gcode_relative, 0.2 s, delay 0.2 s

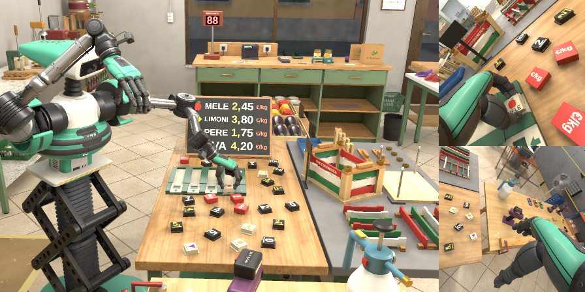R 516 -153 462, 0 0 -100, 100 0 0, 96, tips 15 -12 123, 21 106 124, 4 106 125, -13 107 122, -28 104 102. L 540 316 37, 7 5 -100, -84 -54 -9, 32, tips 15 -22 124, 24 -69 125, 6 -69 125, -10 -43 56, -22 -42 51. Base. Camera 1392 -973 775, -54 77 -35, 82 58 2

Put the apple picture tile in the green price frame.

T2 G91 G1 X-1.7 Y5.6 Z-2.4 A-1.1 B1.7 C-0.4 S17.1
T2 M100 (thumb) 0.8 -1.3 -0.1
T2 M100 (middle) 0.1 1.0 -0.1
